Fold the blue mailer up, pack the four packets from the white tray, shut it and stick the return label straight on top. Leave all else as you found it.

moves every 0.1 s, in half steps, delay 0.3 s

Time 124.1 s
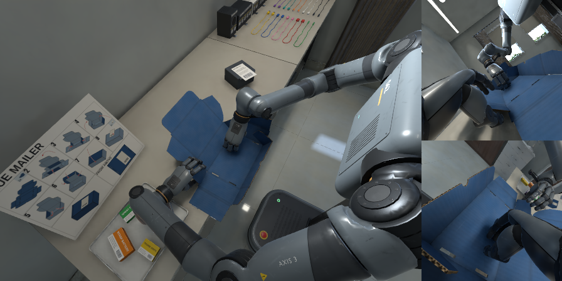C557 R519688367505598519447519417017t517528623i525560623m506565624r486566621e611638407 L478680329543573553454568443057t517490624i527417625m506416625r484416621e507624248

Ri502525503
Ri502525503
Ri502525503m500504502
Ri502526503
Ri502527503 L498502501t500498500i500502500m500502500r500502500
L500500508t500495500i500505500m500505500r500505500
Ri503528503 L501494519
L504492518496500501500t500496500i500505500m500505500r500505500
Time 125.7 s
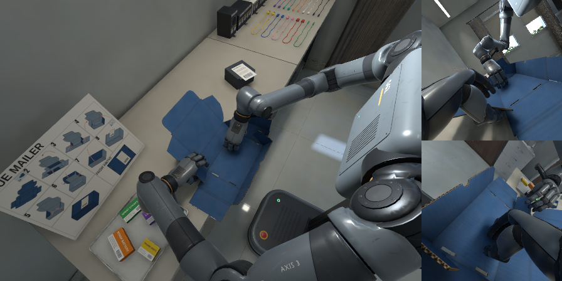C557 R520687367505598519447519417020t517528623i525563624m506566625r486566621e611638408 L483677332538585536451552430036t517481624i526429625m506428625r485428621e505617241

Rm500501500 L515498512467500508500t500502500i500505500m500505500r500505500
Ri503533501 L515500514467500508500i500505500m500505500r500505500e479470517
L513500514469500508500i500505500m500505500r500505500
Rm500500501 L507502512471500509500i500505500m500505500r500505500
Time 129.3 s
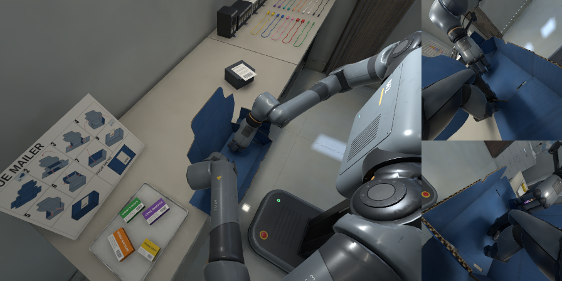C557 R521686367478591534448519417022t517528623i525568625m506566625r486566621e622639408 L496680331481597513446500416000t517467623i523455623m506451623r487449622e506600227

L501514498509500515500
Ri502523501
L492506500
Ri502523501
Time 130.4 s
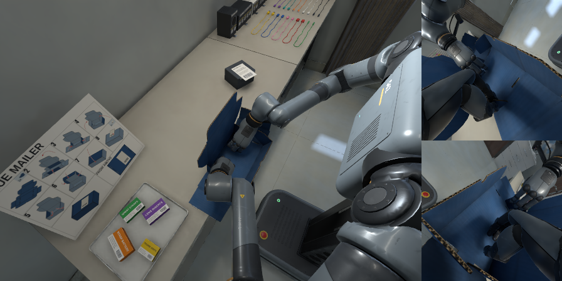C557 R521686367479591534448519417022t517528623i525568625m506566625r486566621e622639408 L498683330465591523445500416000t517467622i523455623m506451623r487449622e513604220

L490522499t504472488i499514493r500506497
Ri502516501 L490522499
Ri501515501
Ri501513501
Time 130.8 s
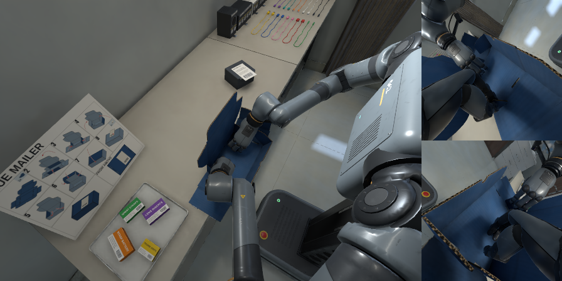C557 R522686367478591535448519417023t517528623i526570626m506566625r486566621e622639408 L499683330464590523446500416000t516467622i523455623m506452623r487449621e513604220

R502520501t500496500i501516501m500503500r500503500
R504508501i502517501m500504500r500504500
R504492499
R504468499499500496500i501513500
R504442501495500497500i500500499
R509420506490502497500i499487499
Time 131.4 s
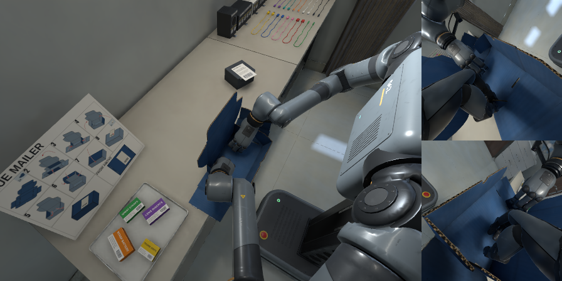C557 R522686367479591535448520417028t517526623i526573626m506568625r486568621e623639408 L499683330464590523445500416000t516468622i523455623m506452623r487450621e513604220

R512410509486502496500i499485499e505482520
R514406516482502497500
R518412525480502499500
R527430548473500499500
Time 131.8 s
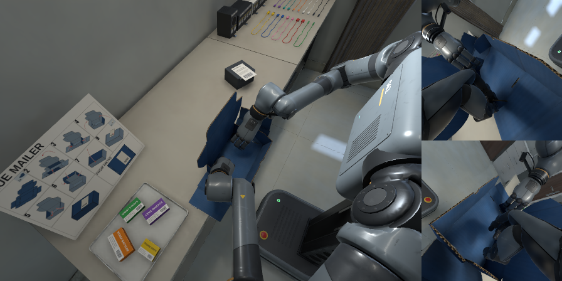C557 R525674367481593531448517416034t517524623i527581626m506569625r485570621e623636412 L498683330464591523445500416000t516468622i523455623m506452623r487450621e513604220

R536450567467498500500e575468515
R540464575464498503500e582474503
R539476574464498503500e574482493
R535494571464496503500e560496483
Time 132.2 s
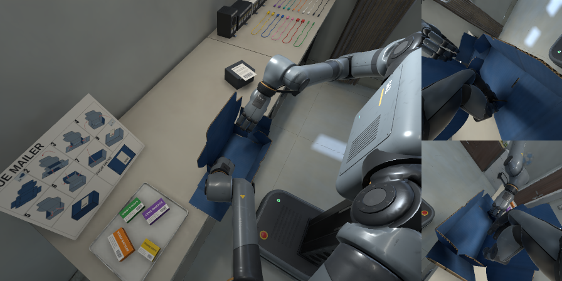C557 R530655372481597516447504415029t517524623i526570625m506570625r485570621e629630417 L498683330464591523445500416000t516468622i523455623m506452623r487450621e513604220

R532512568464494505500
R531526564463494507500
R528536561465494507500
R522548551467494508500
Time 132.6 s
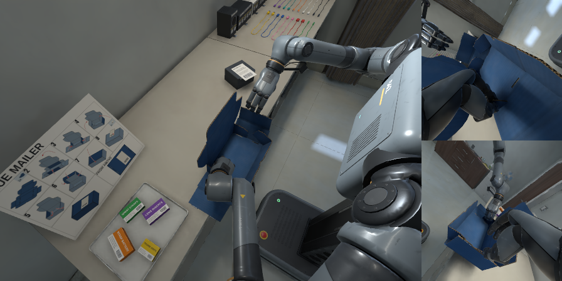C557 R541649388477596486451476416029t517524623i526570625m506570625r485570621e648627414 L498683330464590523445500416000t516468622i523455623m506452623r487450621e513604220

R513558538467494508500
R501564519471496507500
R489566501478496507500
R486568490482496506500
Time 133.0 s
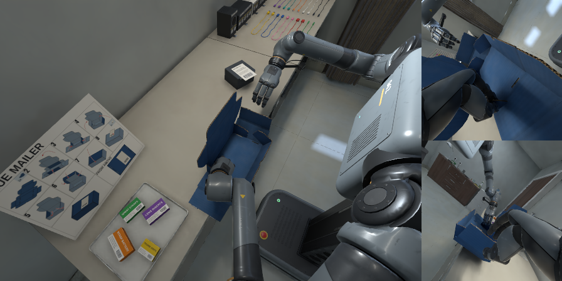C557 R546656397473589464456455422029t517524623i526570625m506570625r485570621e650631409 L498683330464591523445500416000t516468622i523455623m506452623r487450621e513604220

R486562490486496505500
R489540493491498502500
hold
hold
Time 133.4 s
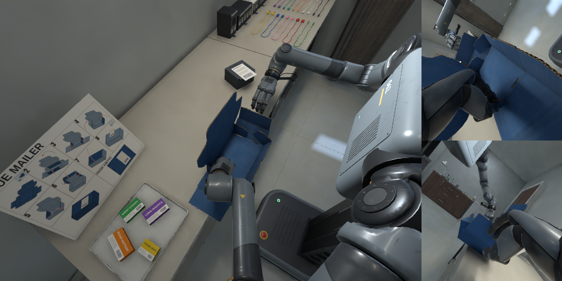C557 R546669398469579447462438431029t517524623i526570625m506570625r485570621e645638405 L498683330464591523445500416000t516468622i523455623m506452623r487450621e513604220

hold
hold
hold
R495502503
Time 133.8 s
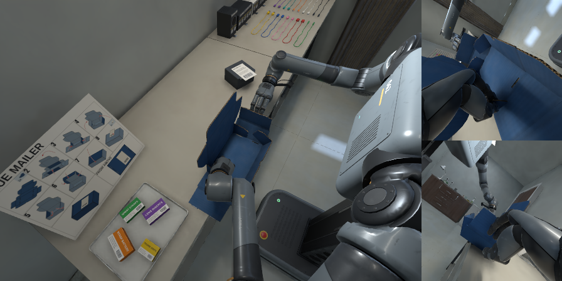C557 R545674397469576443464435433029t517524623i526570625m506570625r485570621e643640403 L498683330464591523445500416000t516468622i523455623m506452623r487450621e513604220

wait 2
R486506490 L494522498
R477508477 L495522497
R473510470
R475508471
R477502476498502499500 L495520497
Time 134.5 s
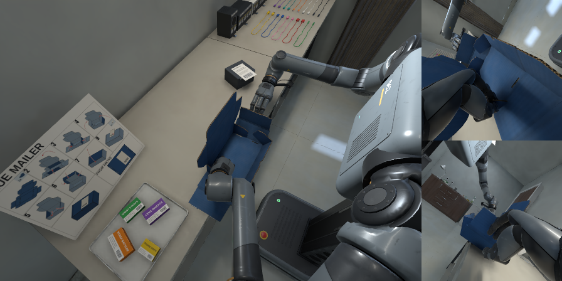C557 R544674396469576443464435433029t517524623i526570625m506570625r485570621e642640403 L498683330464590523445500416000t516468622i523455623m506452623r487450621e513604220

R479496478
R481494478498502501500
R481492478495504503500
R482494481495504503500
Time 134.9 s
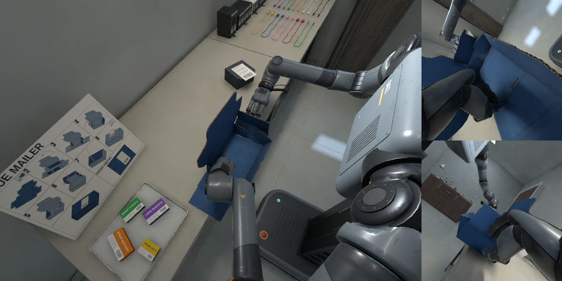C557 R540675390469576443463435433029t517524623i526570625m506569625r485570621e640642401 L498683330464590523445500416000t516468622i523455623m506452623r487450621e513604220

R484496481495502503500i500501500
R486502482495502503500
R486506484i500502500
R486506484498500501500i500503500
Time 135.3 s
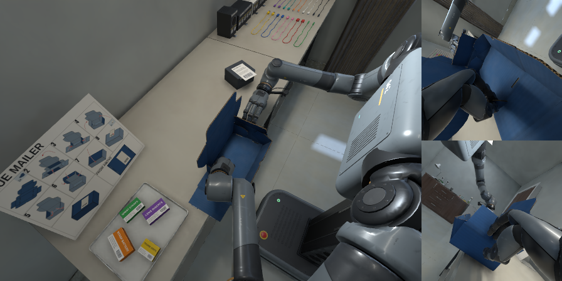C557 R536673385466574442463433436028t517524623i525568625m506569625r485570621e639643399 L498683330464590523445500416000t516468622i523455623m506452623r487450621e513604220

R484506481
R485508479498500499500i500505501m500503500
R486508484498500499500i500505501m500504501e496502499
R488508489498500499500
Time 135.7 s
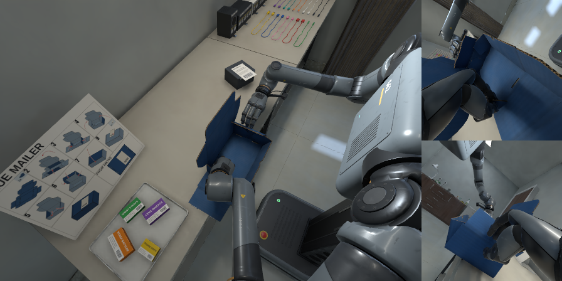C557 R534673381464571440464430438026t517524623i525567624m506567624r485570621e638645397 L499683331464590523445500416000t516468622i523455623m506452623r487450621e513604220

Ri500505502m500504502
R493508494m500505502
Rm500506503
hold
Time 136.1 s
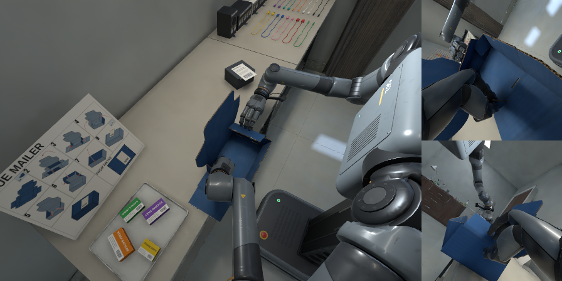C557 R533673379464570439465429439028t517524623i526571625m506567623r485570621e638645397 L499683331464590523445500416000t516468622i523455623m506452623r487450621e513604220

Ri500500499m500506503 L495522495
R495510497
R495514497i500499499
R493518496i500498500m500506504
R493520496
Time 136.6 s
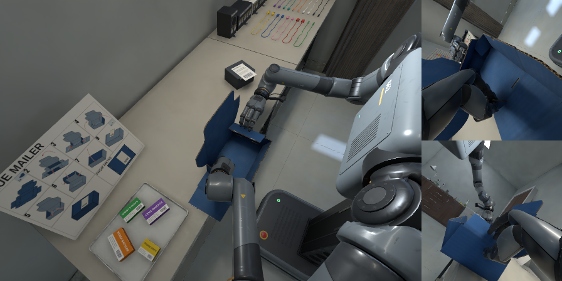C557 R532673379463570439465429439029t517524623i526572625m506568623r485570621e638645397 L499683331464590523445500416000t516468622i523455623m506452623r487450621e513604220

R493520496
R493520494m500504503
R493520494
Rm500502503
